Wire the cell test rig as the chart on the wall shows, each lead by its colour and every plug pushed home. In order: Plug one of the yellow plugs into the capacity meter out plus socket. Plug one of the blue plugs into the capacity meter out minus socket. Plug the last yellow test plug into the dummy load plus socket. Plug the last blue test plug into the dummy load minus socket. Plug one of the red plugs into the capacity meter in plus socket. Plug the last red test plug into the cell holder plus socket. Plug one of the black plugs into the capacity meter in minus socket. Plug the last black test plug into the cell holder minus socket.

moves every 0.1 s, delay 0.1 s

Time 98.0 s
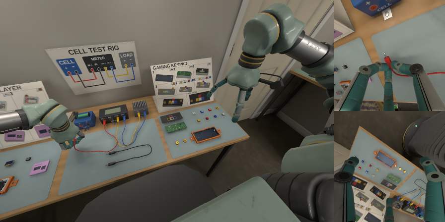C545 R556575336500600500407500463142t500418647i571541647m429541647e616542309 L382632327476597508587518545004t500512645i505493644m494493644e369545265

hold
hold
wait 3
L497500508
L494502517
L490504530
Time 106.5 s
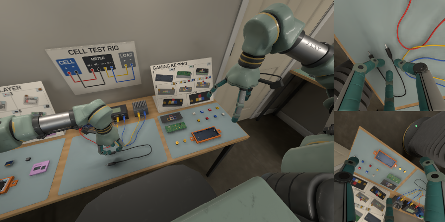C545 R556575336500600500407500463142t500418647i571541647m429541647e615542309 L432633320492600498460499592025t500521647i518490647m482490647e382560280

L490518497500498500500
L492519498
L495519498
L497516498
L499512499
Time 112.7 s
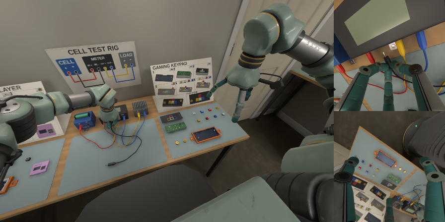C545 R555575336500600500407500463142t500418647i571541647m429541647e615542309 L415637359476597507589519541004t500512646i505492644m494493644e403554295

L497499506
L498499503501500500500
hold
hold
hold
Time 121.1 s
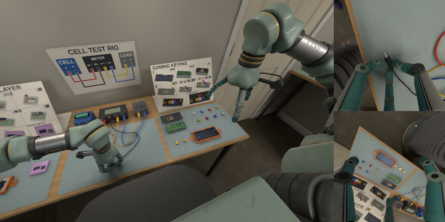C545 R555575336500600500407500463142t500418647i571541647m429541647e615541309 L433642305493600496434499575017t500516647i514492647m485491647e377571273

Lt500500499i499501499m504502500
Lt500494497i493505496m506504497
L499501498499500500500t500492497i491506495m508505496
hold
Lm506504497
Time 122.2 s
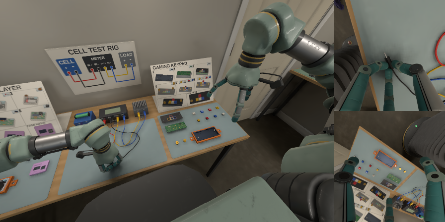C545 R555575336500600500407500463142t500418647i571541647m429541647e615541309 L433642305493600495434499575009t500515647i508493646m490493646e377571273

Lt500503500i508498501m494498501
Li506498501m496499501
Li502499500
Lm498500501
L500500499i499500500
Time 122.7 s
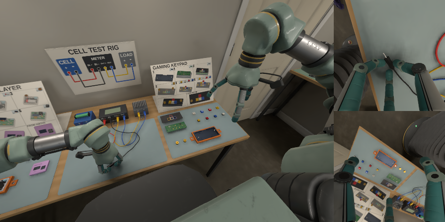C545 R556575336500600500407500463142t500418647i571541647m429541647e615541309 L433642305494600495434500575020t500518647i517491647m485491646e377571273

L500501499
Lm498499501
hold
hold
Lt500494500i495503500m503502501
hold
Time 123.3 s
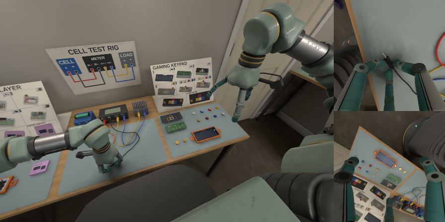C545 R556575336500600500407500463142t500418647i571541647m429541647e615541309 L433642305494600495434500575019t500518647i516491647m486492646e377571273

Lt500494500m504502501
Lt500501499i500501499m504503500
Lt500495498i494504497m504503498
Lt500486493i485510490m513508491
Lt500479489i476515484m522513484
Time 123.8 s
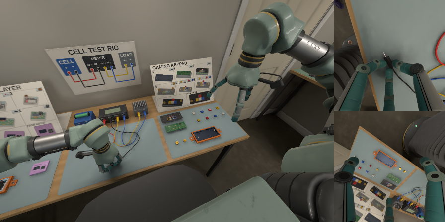C545 R555575336500600500407500463142t500418647i571541647m429541647e615541309 L433642305494600495434500575012t500515647i512492647m489493647e377571273

L499501498t500477487i477515482m524515481
Li480515484m520514484
hold
hold
L499495498
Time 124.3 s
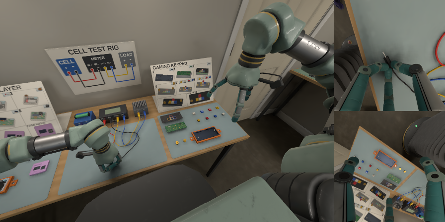C545 R555575336500600500407500463142t500418647i571541647m429541647e615541309 L433642305494600495434499575004t500512646i505492644m494494644e377571273

L498489498500501500500
L496481500500506501500
L493475503501513501500
L487473507500524502500
L481474509500535502500
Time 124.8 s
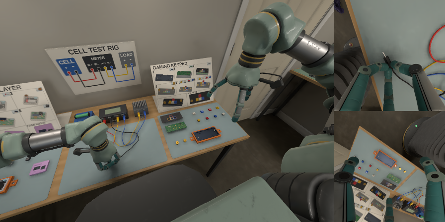C545 R556575336500600500407500463142t500418647i571541647m429541647e615541309 L431637306493600496440499580004t500512646i505492644m494493644e376567273

L474477513499543503500
L468481516498546503500
L462485519498547504500
L457489522497547504500
L454493523497547505500
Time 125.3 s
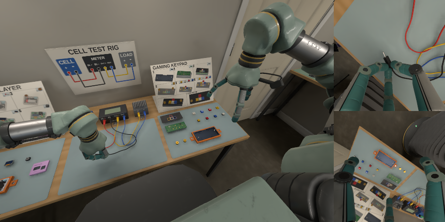C545 R556575336500600500407500463142t500418647i571541647m429541647e615541309 L420629312487599500493499600004t500512646i505492644m494493644e373555272

L452496525496547506500
L452499525496548506500
L453501526495548506500
L456503525495547507500
L460505524494546507500
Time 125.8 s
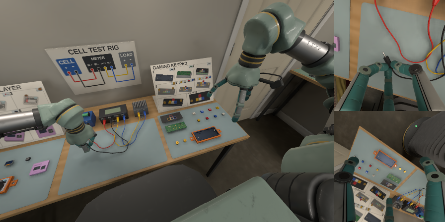C545 R556575336500600500407500463142t500418647i571541647m429541647e615541309 L402629322481598504553507584004t500512646i505492644m494493644e371547269

L470505519495541507500
L479505515495535506500
L488504510496526505500
L493503506497519503500
L497502503498511502500
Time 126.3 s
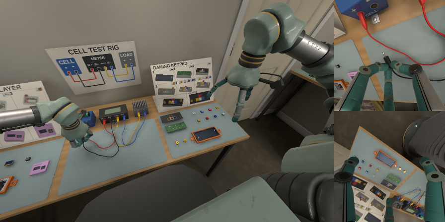C545 R556575336500600500407500463142t500418647i571541647m429541647e616541309 L392631330476597508586517548004t500512646i505492644m494493644e372545270

hold
hold
hold
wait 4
L497500506
L494501516500501500500
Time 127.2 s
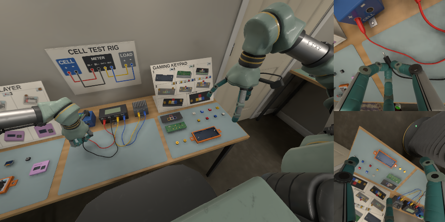C545 R556575336500600500407500463142t500418647i571541647m429541647e616541309 L391632331476597508589519542004t500512646i505492644m494493644e373544271

L490504528
L488506537500502500500
L487509540500502500500
L488510538
L490509531
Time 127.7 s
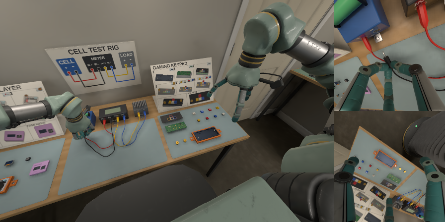C545 R556575336500600500407500463142t500418647i571541647m429541647e616541309 L388634343476597508590519540004t500512646i505492644m494493644e378548276

L492506524
L493503517
L495501512
L496500508
L497499505
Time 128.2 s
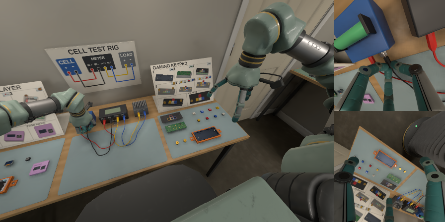C545 R556575336500600500407500463142t500418647i571541647m429541647e616541309 L385637352476597508590519540004t500512646i505492644m494493644e384552282

L498499503
hold
hold
hold
L499498499t500477486i479517481m522516481
L499497500501501500500t500474483i475519477m526518477
